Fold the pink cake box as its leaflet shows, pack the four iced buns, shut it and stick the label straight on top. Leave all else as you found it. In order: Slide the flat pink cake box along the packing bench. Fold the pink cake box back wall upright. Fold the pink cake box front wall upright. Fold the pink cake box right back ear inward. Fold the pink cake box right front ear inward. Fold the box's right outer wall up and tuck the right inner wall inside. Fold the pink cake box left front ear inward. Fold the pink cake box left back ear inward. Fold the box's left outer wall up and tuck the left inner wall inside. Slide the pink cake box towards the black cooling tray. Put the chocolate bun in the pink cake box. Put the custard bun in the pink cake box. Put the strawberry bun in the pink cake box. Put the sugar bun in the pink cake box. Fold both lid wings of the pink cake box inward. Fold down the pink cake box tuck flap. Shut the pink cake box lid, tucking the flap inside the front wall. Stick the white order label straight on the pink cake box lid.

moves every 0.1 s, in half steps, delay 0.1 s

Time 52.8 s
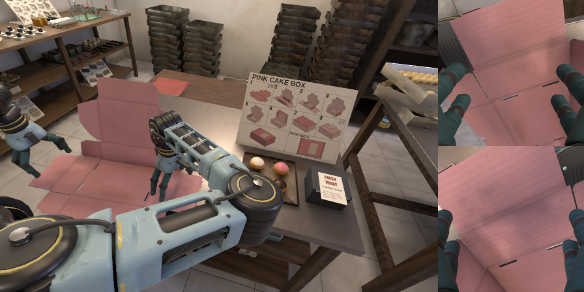C541 R475634356501600500442501419112t519434631i519566631m481566631r481434631e522572294 L381625362513599509542486590090t519553631i519447631m481447631r481553631e299581338

R449500511501550502500 L601530396512468521500e652548579
R450500515501550502500 L601530396514468521500e669522578
R450500515501552502500 L599532396515468523500e684500574
R449498517500552500500 L592530400513468523500e688486558
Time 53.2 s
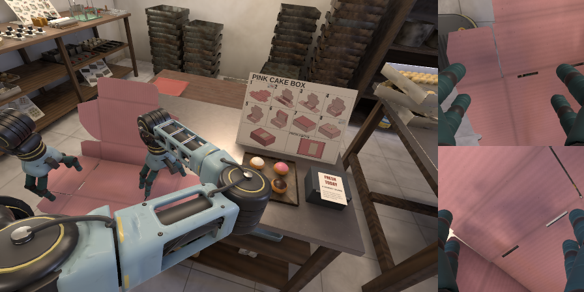C541 R467634358500600500420500440112t519434631i519566631m481566631r481434631e518574301 L398631344497598518526484595090t519553631i519447631m481447631r481553631e327590352

R449498517500552500500 L566522427509476518500e644482535
R447498518500550500500 L537512456
R447500518500550500500
R447500518500550500500
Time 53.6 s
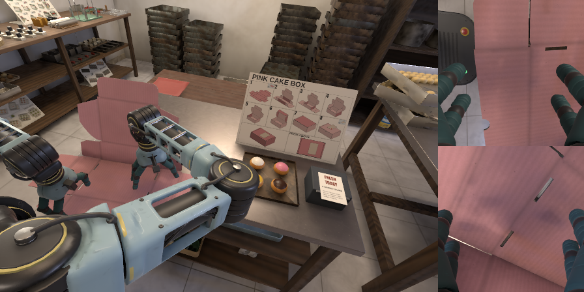C541 R460634361500600500408500461112t519434631i519566631m481566631r481434631e514576305 L406633336487597521517481597090t519553631i519447631m481447631r481553631e344588357

R451502516502552499500 L499500496499500498500
R453504518502552499500
R451512518504552501500
R448520521509550502500
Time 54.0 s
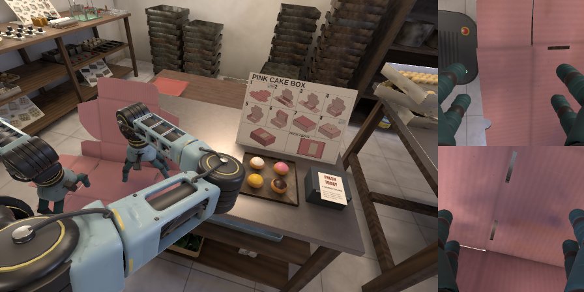C541 R453634364500600500401500488112t519434631i519566631m481566631r481434631e509577311 L406634335487597521517481597090t519553631i519447631m481447631r481553631e346588357

R452530520511544501500
R459538516510536499500
R474544512
R485546504e485514506
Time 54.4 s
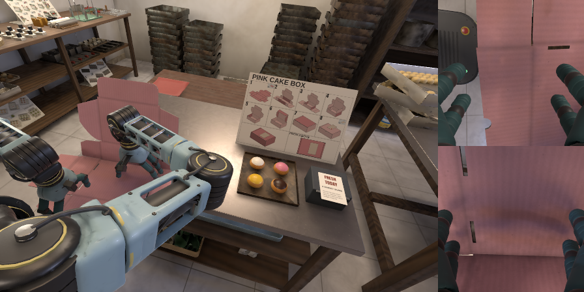C541 R445640367501600504401501512112t519434631i519566631m481566631r481434631e503581315 L406634335487597521517481597090t519553631i519447631m481447631r481553631e346588357

R494536500
hold
L500500500
R500516500500500500500r500501500
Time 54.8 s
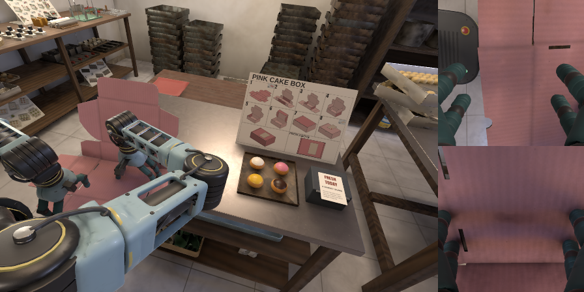C541 R445642368501600505401500514112t518432631i519566631m481566631r481433631e502582315 L406633335487597521517481597090t519553631i519447631m481447631r481553631e346588357

Rt500502501i500500501
Rt500503501
hold
Rt500504501
L497500503
Rr500502501
